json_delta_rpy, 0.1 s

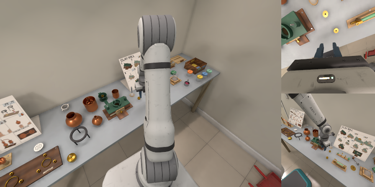R 486 -201 152, 1 0 -100, -24 -97 -1, 30. Base. Camera -10 110 790, 59 -35 -73, -50 -86 0

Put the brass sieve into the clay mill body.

{"arm": {"position": {"x": 0.4, "y": 0.1, "z": -0.3}}, "base": {"forward": 14.5, "left": -0.1, "turn_left": -0.4}}
